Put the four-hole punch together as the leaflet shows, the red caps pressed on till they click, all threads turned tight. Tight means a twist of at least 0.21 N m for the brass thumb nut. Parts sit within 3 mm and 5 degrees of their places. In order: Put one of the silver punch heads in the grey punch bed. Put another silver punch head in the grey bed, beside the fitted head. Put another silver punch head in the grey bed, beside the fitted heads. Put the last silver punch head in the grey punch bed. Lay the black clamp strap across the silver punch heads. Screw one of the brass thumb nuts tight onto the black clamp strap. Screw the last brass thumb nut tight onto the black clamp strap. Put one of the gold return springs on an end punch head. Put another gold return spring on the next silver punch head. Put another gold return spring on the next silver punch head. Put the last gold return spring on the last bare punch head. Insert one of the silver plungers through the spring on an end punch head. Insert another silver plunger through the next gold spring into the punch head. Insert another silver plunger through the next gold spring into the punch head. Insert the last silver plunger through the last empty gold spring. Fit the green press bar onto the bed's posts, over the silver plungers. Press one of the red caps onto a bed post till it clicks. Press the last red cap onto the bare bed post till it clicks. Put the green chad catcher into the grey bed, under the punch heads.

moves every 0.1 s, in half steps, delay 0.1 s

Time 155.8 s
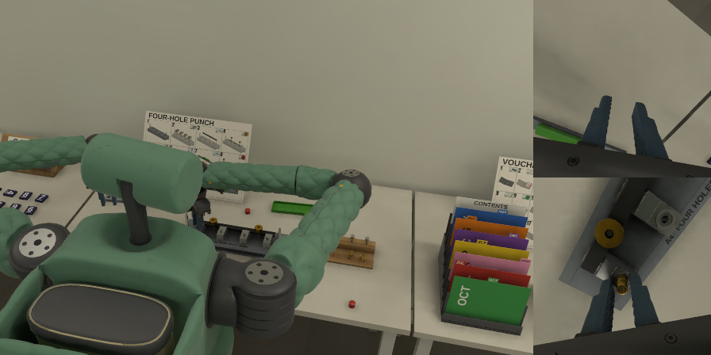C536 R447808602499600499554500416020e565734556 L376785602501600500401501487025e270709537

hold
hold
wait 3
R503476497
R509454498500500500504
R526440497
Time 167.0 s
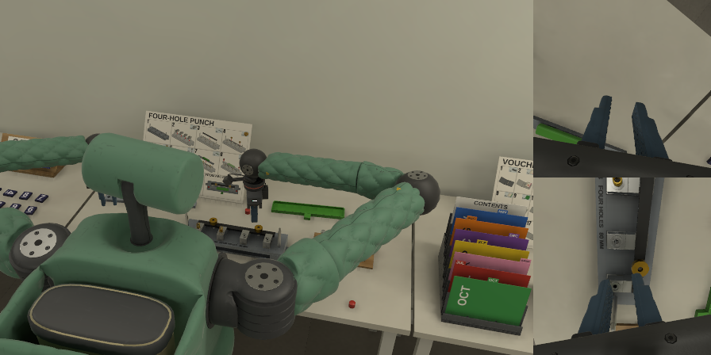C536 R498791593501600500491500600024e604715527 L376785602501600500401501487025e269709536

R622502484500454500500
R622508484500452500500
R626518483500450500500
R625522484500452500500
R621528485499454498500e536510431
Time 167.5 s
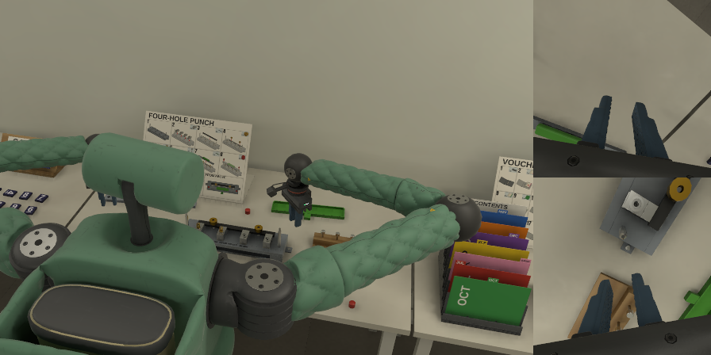C536 R532793589500600500449500586024e622716501 L376785602501600500401501487025e269709536

R618534485499454498500e528506440
R615538485500456500500e525510440
R613538486500460500500e524512441
R602538485500466500500
R585540486500474500500
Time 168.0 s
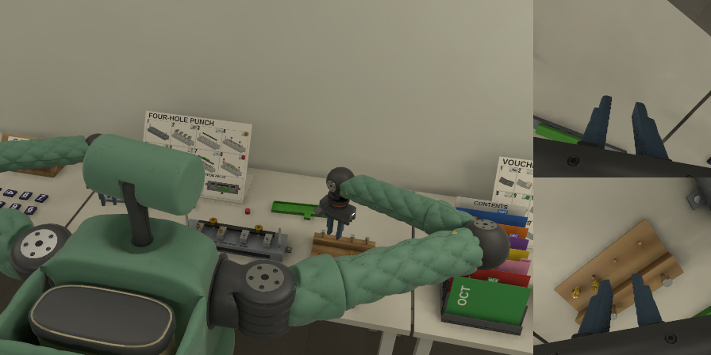C536 R564802585500600500418500558024e630718481 L376785602501600500401501487025e269709536

R553536492502486499500
R526528497502494499500
R509518498
hold
hold
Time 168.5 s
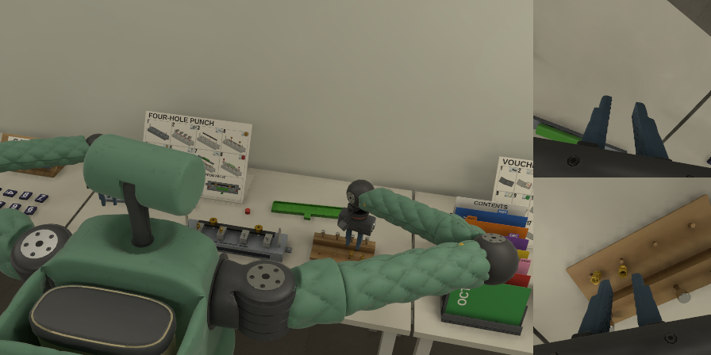C536 R577812583500600500411500546024e632721474 L376785602500600500401500487025e269709536

hold
hold
hold
R497496500
hold
hold
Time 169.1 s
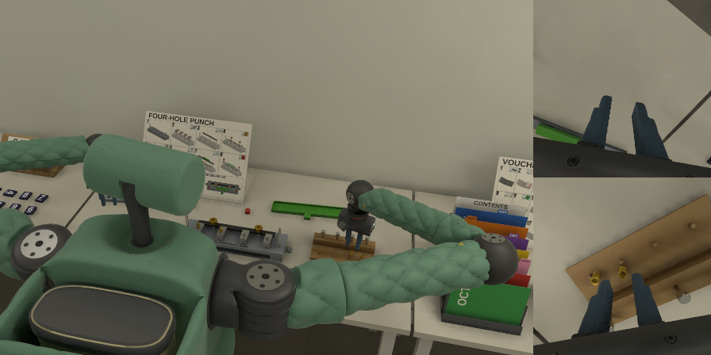C536 R577811583500600500411500547024e632721474 L376785602500600500401500487025e269709536

hold
R500518497
R500536497
R500544497
R500536497e492508522
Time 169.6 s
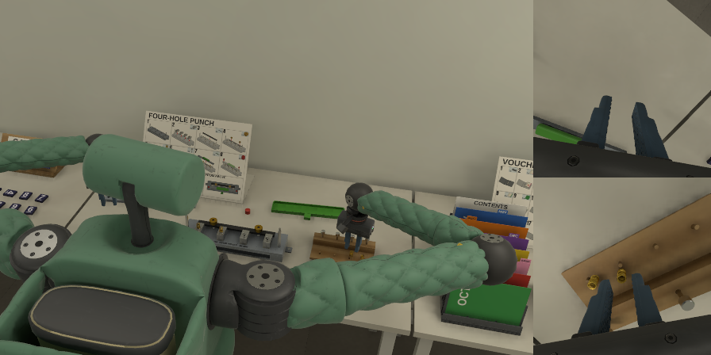C536 R576815583500600500412500547024e632722475 L376785602500600500401501487025e269709536

R499520498e494502518
Re494504515
hold
hold
R502498499500500500476
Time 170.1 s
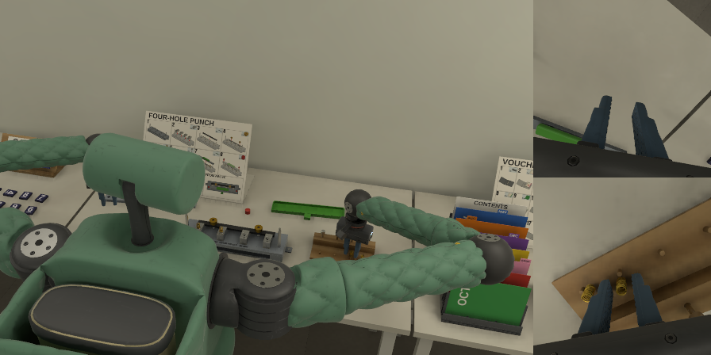C536 R576821583500600500411500547024e632723477 L376785602500600500401501487025e269709536

hold
hold
R500496497
hold
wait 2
R499478498
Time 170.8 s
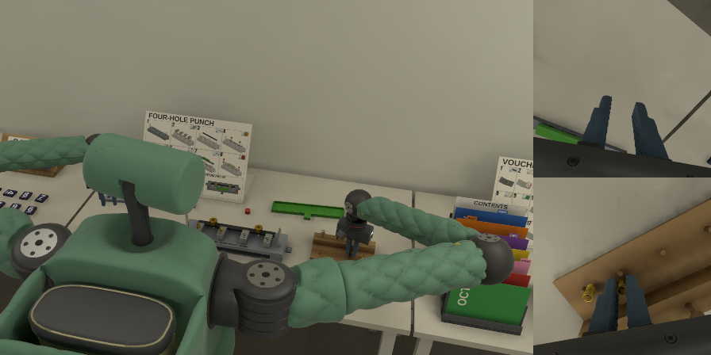C536 R577821583500600500411500547011e632723477 L376785602500600500401500487025e269709536

R496460498
R478458495500498500500
R455468490
R426474489500496500500
R402478486500492500500e481500552
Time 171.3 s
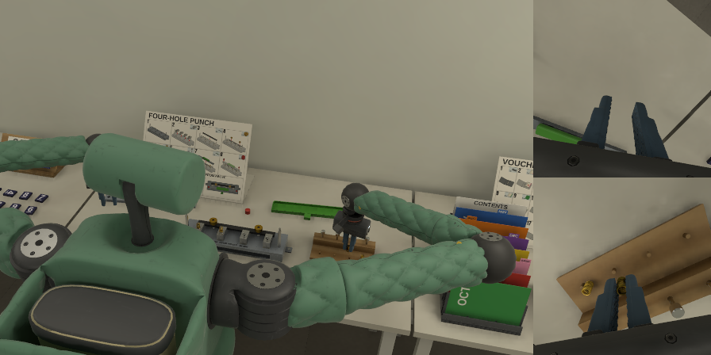C536 R572813582500600500411500546011e632721477 L376785602500600500401500487025e269709536

R387482483500490500500e476496565
R380484481500490500500
R375484482500490500500
R377486483500488500500
R376486489501488502500e454506588
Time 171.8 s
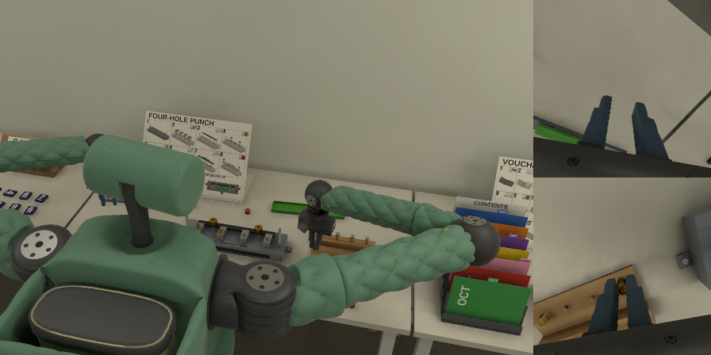C536 R541809579501600500408500538011e626721491 L376785602500600500401500487025e269709536

R377486493501490502500e446500595
R376484505500490500500
R381484516500488500500
R386480535500488503500
R396480550501490502500
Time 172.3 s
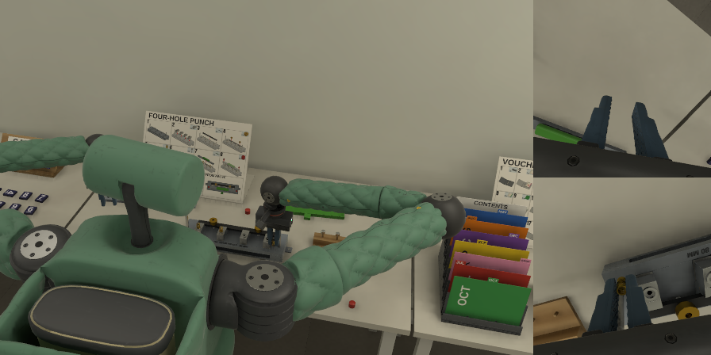C536 R508806580501600501404501528011e613721516 L376785602501600500401501487025e269709536

R413486552501494502500e426498583
R434496542501496502500e435504565
R462508526501496502500
R483518511
R497512503
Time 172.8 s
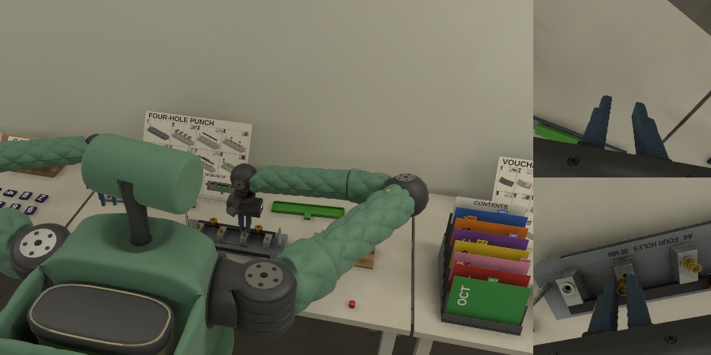C536 R487804592500600500402500522011e597722534 L376785602501600500401501487025e270709536

hold
hold
hold
hold
R503498497
